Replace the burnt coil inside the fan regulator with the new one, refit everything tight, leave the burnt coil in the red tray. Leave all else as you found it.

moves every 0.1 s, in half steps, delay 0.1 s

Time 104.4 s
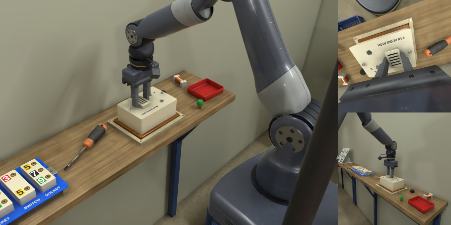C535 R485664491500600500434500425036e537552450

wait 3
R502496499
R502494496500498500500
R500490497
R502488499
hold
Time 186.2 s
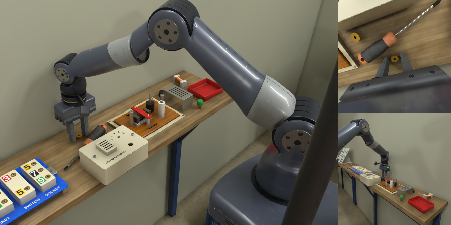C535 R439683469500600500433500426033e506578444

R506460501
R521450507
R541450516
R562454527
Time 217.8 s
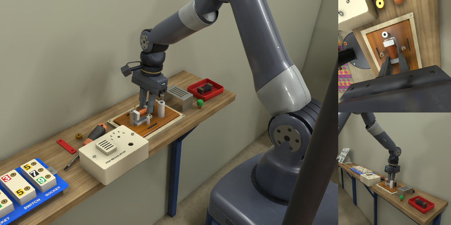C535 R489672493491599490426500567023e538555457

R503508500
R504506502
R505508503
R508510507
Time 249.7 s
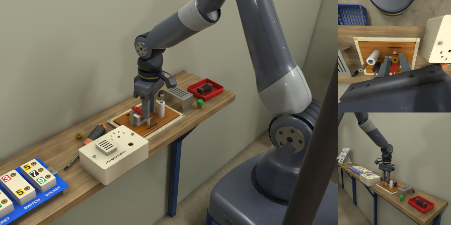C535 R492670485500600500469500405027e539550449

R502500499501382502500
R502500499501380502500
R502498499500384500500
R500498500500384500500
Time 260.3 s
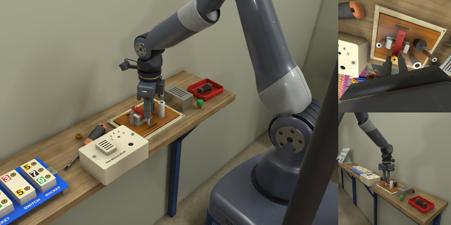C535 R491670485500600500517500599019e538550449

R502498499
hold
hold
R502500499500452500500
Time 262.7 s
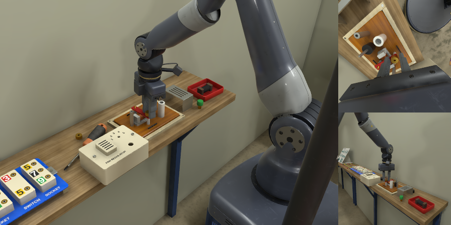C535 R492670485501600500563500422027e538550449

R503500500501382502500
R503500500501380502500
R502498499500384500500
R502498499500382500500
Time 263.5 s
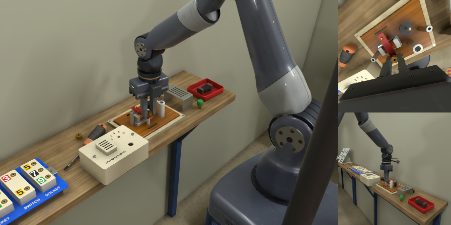C535 R491670485500600500581500559018e538550449

hold
hold
R504498502500550500500
R504498502500598500500
R504498502499618498500
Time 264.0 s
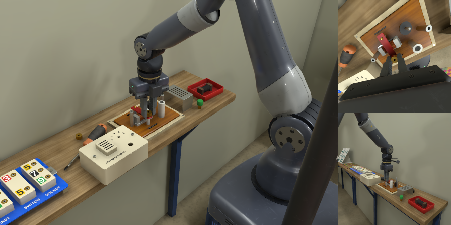C535 R491670485500600500588500548017e538550449

R504498502499620498500
R504498502500620500500
R504498502500620500500
R503498500500620500500
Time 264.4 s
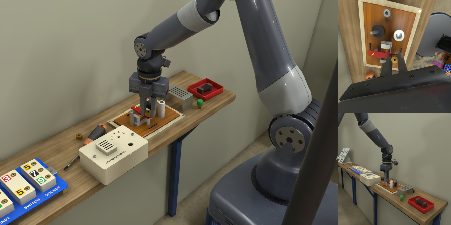C535 R491670485500600500597500474017e538550449

R503498500498620501500
R503498500497620500500
R504498502497620500500
R504498502500620500500
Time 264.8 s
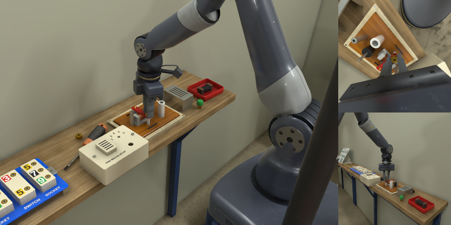C535 R491670485500600500531500405017e538550449

R504498502500620500500
R506498501498618501500
R504498499498620501500
R503498500497620500500
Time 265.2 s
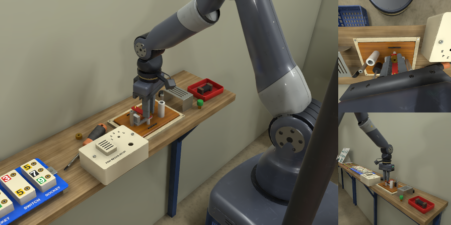C535 R491670485500600500456500410017e538550449

R504498502497620500500
R504498502498618501500
R504498502500620500500
R504498502500618500500
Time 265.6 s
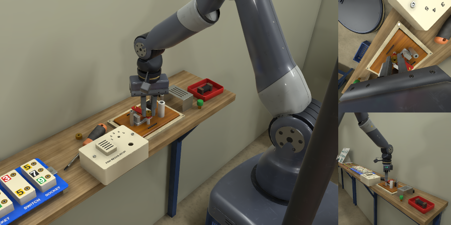C535 R491670485500600500403500477017e538550449

R506498501498618501500
R506498501498620501500
R506498501500620500500
R506498501500620500500
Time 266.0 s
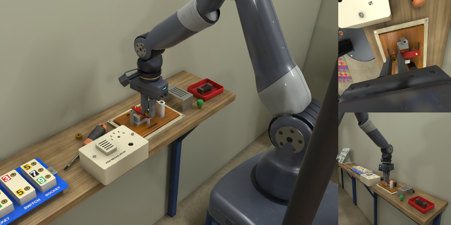C535 R491670485500600500427500568017e538550449

R503498500500480500500
hold
hold
hold
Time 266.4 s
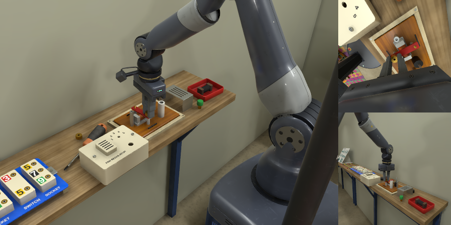C535 R491670485500600500443500582017e538550449

hold
R502498499501514502500
R502498499501528502500
R503498500500536500500
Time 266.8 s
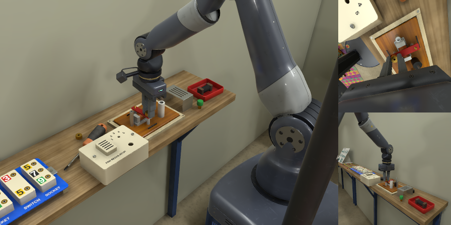C535 R491670485500600500438500578017e538550449

R503498500500540500500
R503498500500540500500
R503498500500536500500
R502498499500524500500
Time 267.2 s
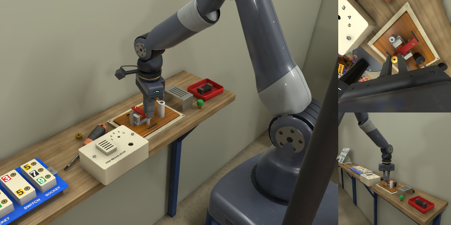C535 R491670485500600500462500592018e538550449

R503498500
hold
hold
R503498500501504502513
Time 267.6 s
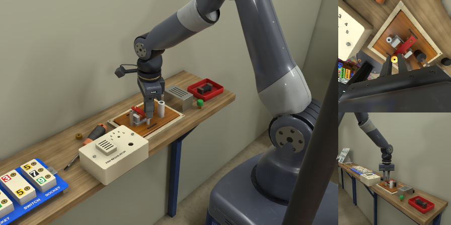C535 R491670485500600500470500596018e538550449

hold
hold
hold
hold
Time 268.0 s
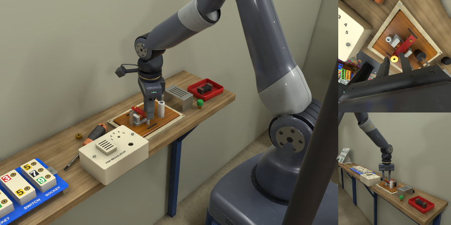C535 R491670485500600501472499596031e538550449

hold
R502480499
R499462498498496501503
R488458494500484500500
R475466491500468500500
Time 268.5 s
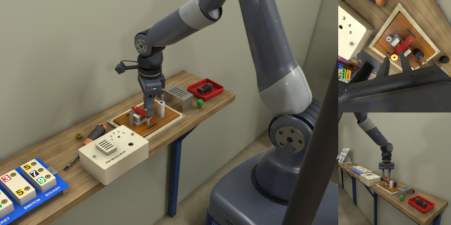C535 R491667485499600501472499596031e540549447

R458478485500448500500
R444488480500432500500
R434494478502420499500
R431498477500416500500
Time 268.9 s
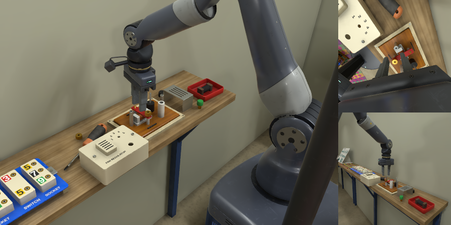C535 R484661483499600500445500584034e537549445

R431508477500416500500
R431516477501418502500
R433522476501416502500
R434524478500416500500
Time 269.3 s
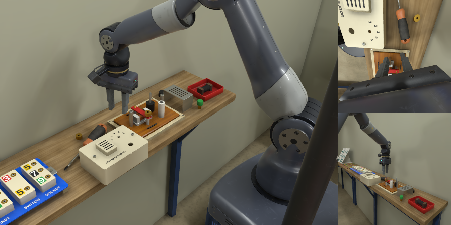C535 R467663477500600500404500529034e528555444

R431524477500416500500
R431524477501418502500
R434524478501420502500
R441524480500426500500
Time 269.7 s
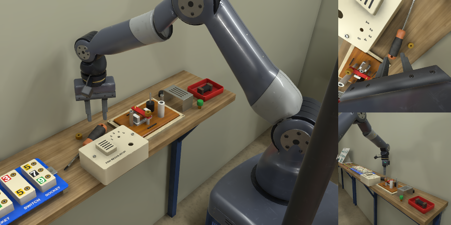C535 R452668473500600500406500467034e517564444

R453520486500440500500
R469516489500458503500
R484510492500476503500
R492504496501486502500
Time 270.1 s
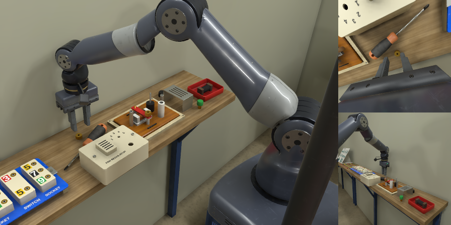C535 R441673470500600500429500429034e510572443

R497500500500494500500
R500498500500498500500
hold
R502498499
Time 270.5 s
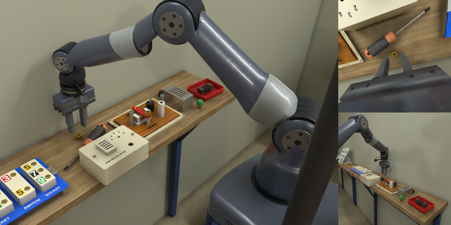C535 R439674469500600500434500425034e509574443

hold
hold
R503512500
R503524500
R503532500
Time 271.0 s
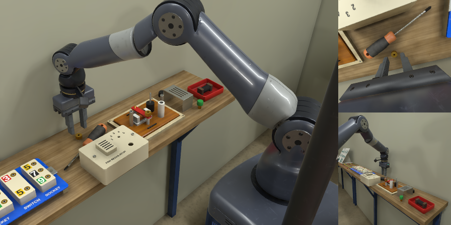C535 R439676469500600500434500425034e509574443

R503530500500502500500
R504524502
R501512502
R503504500
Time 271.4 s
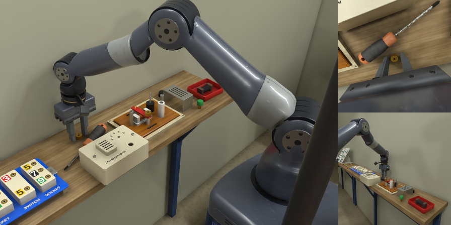C535 R439682469500600500433500425034e507578444

hold
hold
R502498499498500501466
hold
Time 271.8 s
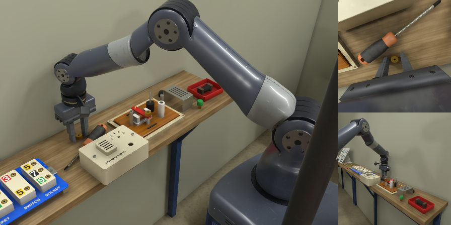C535 R439683469500600500433500425032e506578444

R503500500500500500500
hold
hold
hold
R504480502500498500500
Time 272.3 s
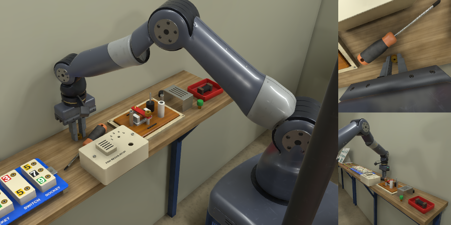C535 R439683469500600500433500425017e506578444

R507460502500492500500
R515450506501476502500
R526454510500458500500
R538462516500440500500
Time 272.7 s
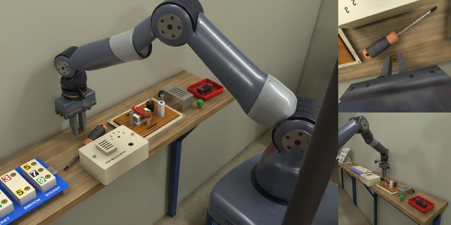C535 R440677470500600500440500420017e509574444

R546470520500426500500
R549476523500420500500
R549480523502416499500
R547484524503416500500
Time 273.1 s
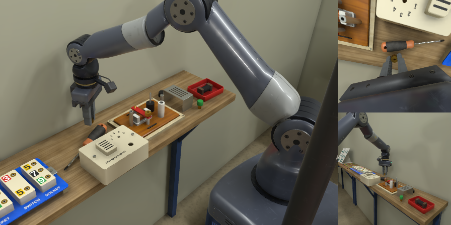C535 R449670474500600499488499401017e516566445

R546482523501416502500
R547482524500416500500
R545482525500418500500
R545482528502416499500
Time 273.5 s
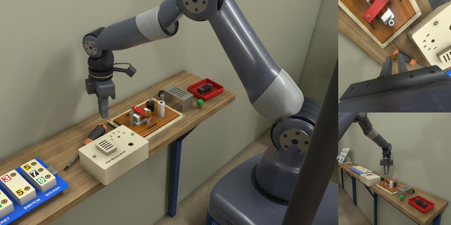C535 R458667478500600500541500409017e522561446

R542484528503416500500
R541484529501416502500
R541484529500416500500
R542492531502416499500
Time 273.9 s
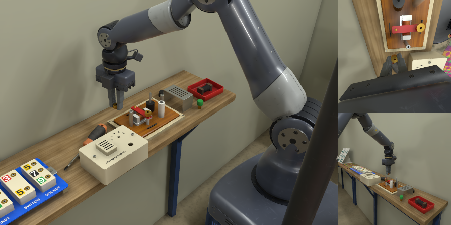C535 R467664484500600500587500450017e528557448

R539502530502416499500
R535510528500420500500
R534516527501426502500
R527516522501442502500
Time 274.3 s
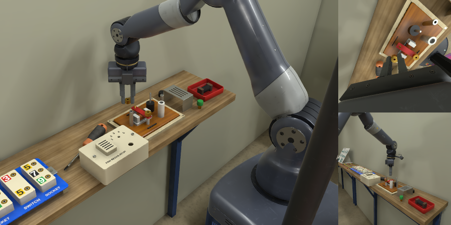C535 R476663491500600500598500518017e532555451

R521512517502456499500
R512506509500474500500
R507502505500486500500
R504500502
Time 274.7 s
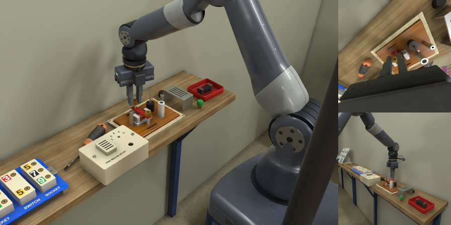C535 R480666495500600500587500549017e533556453

R503500500500498500500
hold
hold
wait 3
R502502499501500502500
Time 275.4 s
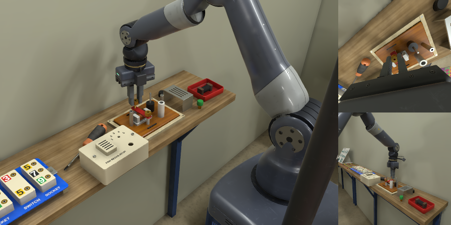C535 R480667495500600500585500552017e533556454

R502506499
R502504499
R502502499
hold
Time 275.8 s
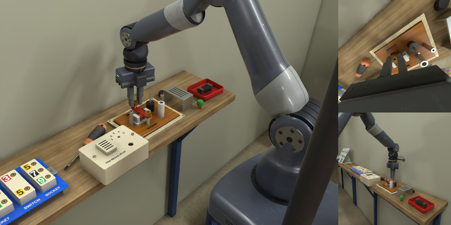C535 R480668495500600500585500552017e533556454

hold
hold
R503500500500520500500
R503502500500558500500
R503502500498586501500
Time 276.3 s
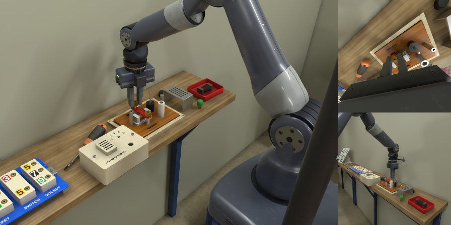C535 R480668495500600500588500547017e533556454

R502502499498594501500
R503504500500596500500
R503504500499596498500
R503500500497596500500
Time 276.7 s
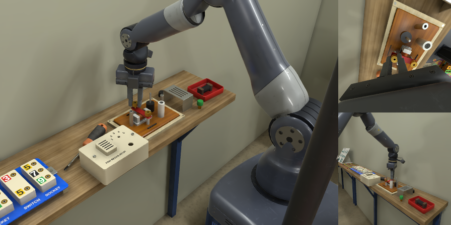C535 R480669495499600501598501482017e532556454

R503498500498596501500
R503500500500594500500
R503502500500594500500
R503504500500594500500
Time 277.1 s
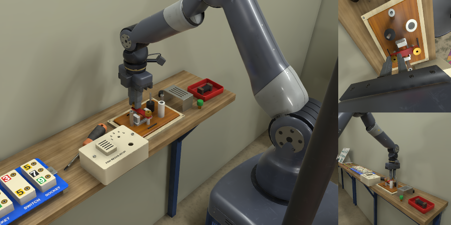C535 R480669495500600500562500422017e532557454

R503504500498596501500
R503504500498596501500
R504504499498596501500
R504502499498596501500
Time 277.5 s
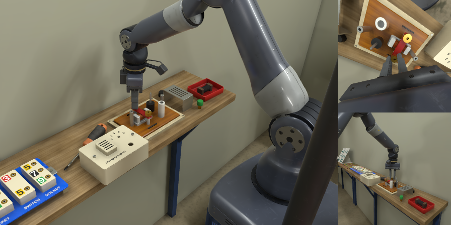C535 R480669495500600501497501400017e532557454

R504502499498596501500
R504504499498596501500
R504504499497594500500
R503502498497596500500
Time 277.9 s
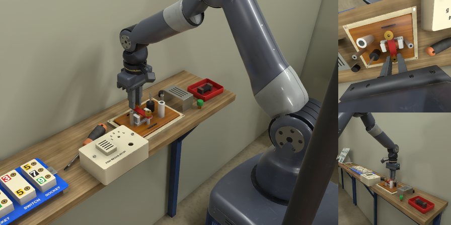C535 R480669495500600501433501426017e532557454

R503504498498596501500
R503504498497596502500
R502504499497594502500
R502502499498594501500
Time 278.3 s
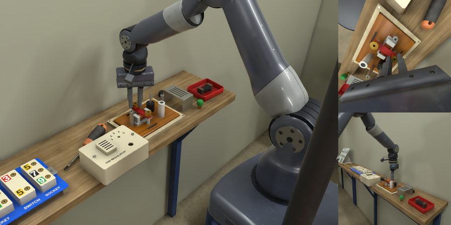C535 R480669495500600501401500489017e532557454

R502504499498596501500
R502502499498596501500
R502502499497598502500
R502504499497596502500
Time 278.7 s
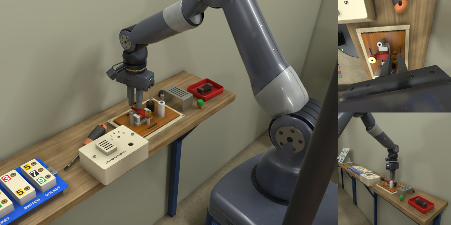C535 R480669495500600501412500548017e532557454

R502504499498596501500
R502502499498596501500
R502502499498594501500
R502502499498594501500
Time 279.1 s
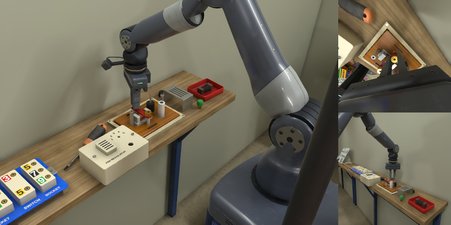C535 R480669495500600500475500597017e532557454

R500502500498568501500
R500502500498528501500
hold
hold
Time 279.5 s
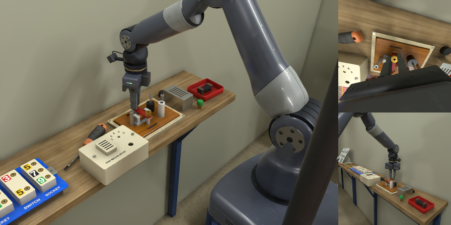C535 R480669495500600500522500598017e532557454

R502500499500500500510
hold
R502500499498498501500
hold
